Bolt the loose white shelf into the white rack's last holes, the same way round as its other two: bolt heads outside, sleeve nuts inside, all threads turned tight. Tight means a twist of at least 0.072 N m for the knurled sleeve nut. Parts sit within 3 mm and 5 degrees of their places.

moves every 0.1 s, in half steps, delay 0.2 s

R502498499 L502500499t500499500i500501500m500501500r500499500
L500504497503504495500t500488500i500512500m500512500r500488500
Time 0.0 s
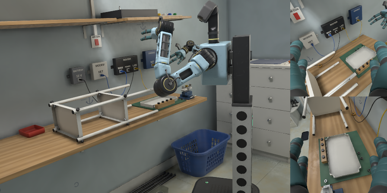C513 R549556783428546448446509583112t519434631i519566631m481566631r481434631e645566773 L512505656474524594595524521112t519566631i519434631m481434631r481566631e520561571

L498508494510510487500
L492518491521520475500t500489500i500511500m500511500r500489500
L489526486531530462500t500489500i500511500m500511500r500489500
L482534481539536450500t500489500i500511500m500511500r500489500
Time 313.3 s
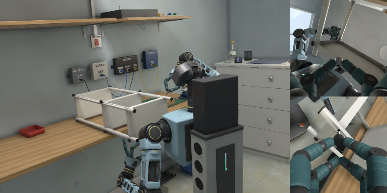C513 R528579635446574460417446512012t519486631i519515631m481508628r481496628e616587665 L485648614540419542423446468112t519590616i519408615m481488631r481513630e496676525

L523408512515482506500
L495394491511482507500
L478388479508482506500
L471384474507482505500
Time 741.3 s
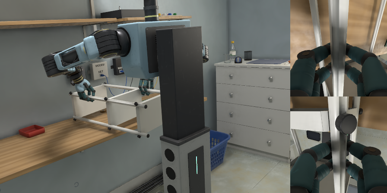C513 R493586659485597480557525578000t518497630i519506631m481504630r481496629e578535658 L413586639526590536553456572000t518503630i519495631m481496630r481504630e398523542

R470490540527456486500 L521490415503456497500e487488418
R463490543530454486500 L524490418503454497500r500461465e492490421
R454490545534454488500r500534469 L525490420503452497500e496490426
R446490547535452489500r500535469 L529492425503450497500e500492433
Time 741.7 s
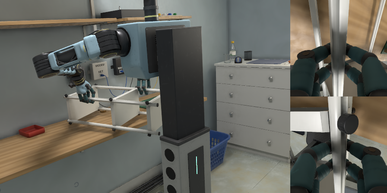C513 R489586665496599490538510592000t518498630i519506631m481504630r481497628e568537660 L415586627517589543535454582000t518503630i519495631m481496630r481504630e395521528

R437490549535450492500m500459460 L531490431503448497500
R429490553536448494500 L533490437503448497500
R421490555537448498500m500458459 L535490445503446497500m500541461
R414490555538448500500 L534492454503446497500
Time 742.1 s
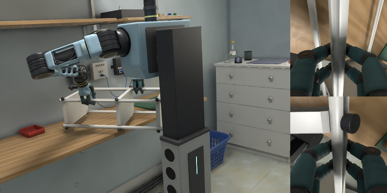C513 R480587674501600508513492599000t518498630i519506631m481505631r481497628e556537663 L419586616506588547512452587000t518503630i519495631m481496630r481504630e395520518

R408490555539448504500t501529479m500457458 L535492464502446499500
R405490555536448506500 L537492472502448499500
R404490553536448509500 L537492482503448500500r500462465
R404488547534450511500m500458458 L540492488503450500500
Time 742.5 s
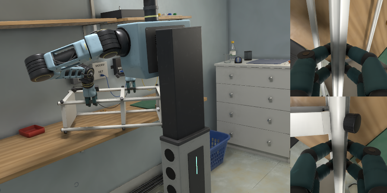C513 R468587682498597524488476596000t518498630i519506631m481505631r481497628e545536663 L423586611494587548490451587000t518503630i519495631m481496630r481504630e396523515

R406488543533452512500 L539492494503452500500
R410488538531454513500 L541490500504454499500t501472479
R413488533528456516500 L541492503504456499500
R418490526525458515500 L539492507503458500500
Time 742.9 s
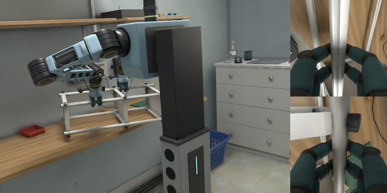C513 R451586692484590539464457583000t519498630i519506631m481505631r481497628e537534663 L428586610480586546466450579000t518503630i519495631m481496630r481504630e398528521

R422488522524462517500t499529479 L536492509503462500500e515530565
R428490520520466515500 L529492513501466502500e516526564
R434488518517470514500 L524492517501470502500e517522559
R441488517514474514500t500529479m500458457 L517492517503474500500e516516551
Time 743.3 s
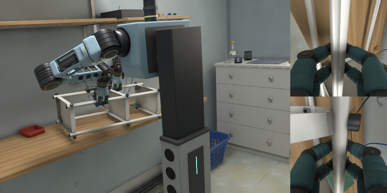C513 R439586696470584545452446569000t519498630i519506631m481505631r481497628e532534662 L433586611471586543452448571000t519503630i519495631m481496630r481504630e400533530

R449490516512478511500 L512492518502478499500t499472480
R456490516510482510500 L506492516502482499500i500542460
R465490514506488508500 L498492517
R472490513t501529480 L493492516i500542459
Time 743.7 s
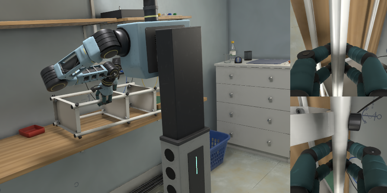C513 R429586700459579546447439558000t518498630i519506631m481505631r481497628e527533660 L435586614465585539443448563000t519503630i519495631m481495630r481504630e402536537

R482492512 L490496513500496500500t501472480
R486498509 L490500510r500462466
R492508506t500529480 L491508508
R495516504 L495518504
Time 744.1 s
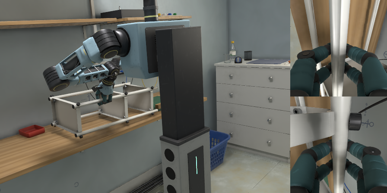C513 R424586703455577545446436555000t519498630i519506631m481505631r481497628e523532659 L433586618463585537441448561000t519503630i519495631m481496630r481504630e403536540

R500520500 L498522501
R503520497 L502522499m500541460
R503512495m500457456 L503514495
R503504495 L503506495
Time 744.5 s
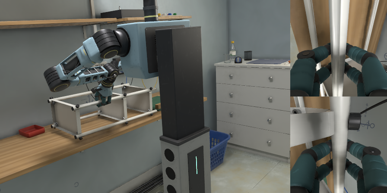C513 R423590704455577545446436555000t519497631i519506631m481505631r481497628e521533657 L432589619463585537440448561000t519503630i519495631m481496630r481504630e404537540

hold
hold
hold
R503502497t500524485i500464471m500462467r500530476 L502502499t500477485i500537469m500536470r500467474
